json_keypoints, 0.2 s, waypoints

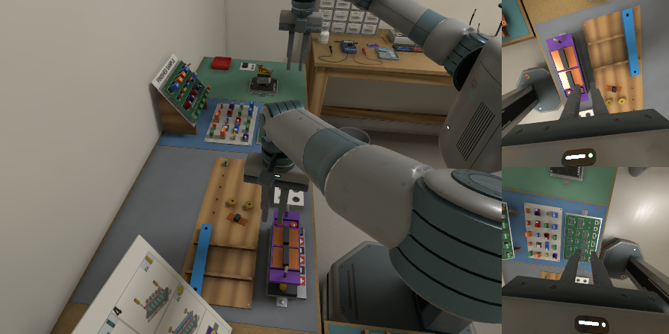R 557 -317 235, 1 1 -100, -100 -7 -1, 28. L 553 236 112, -1 0 -100, 100 -3 -1, 23. Base. Camera 538 695 669, 11 -74 -67, -98 -17 3
{"right": {"points": [555.9, -317.4, 355.0, 580.5, -315.2, 235.2, 532.8, -318.3, 234.9]}, "left": {"points": [553.8, 236.4, 232.1, 574.6, 235.7, 112.0, 531.8, 236.8, 112.2]}, "base": [0.0, 0.0, 0.000]}

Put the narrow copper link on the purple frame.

{"right": {"points": [556.7, -317.7, 354.4, 581.1, -315.4, 234.5, 533.4, -318.5, 234.3]}, "left": {"points": [603.1, 205.3, 207.6, 624.6, 202.1, 87.6, 582.3, 208.8, 87.5]}, "base": [0.2, 0.0, 0.000]}
